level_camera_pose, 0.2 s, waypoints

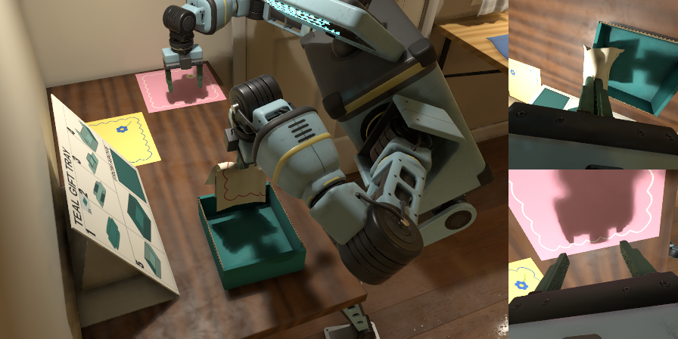R -198 761 1285, 0 100 0, 94 0 34, 81. L -12 629 761, -11 94 34, 31 35 -88, 2. Base. Camera 823, 1 65 76, 100 -2 0
R451690571500600500594500534081 L497657440489594534531535412002 B500500500

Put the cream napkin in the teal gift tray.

L498661439488593534531536412002
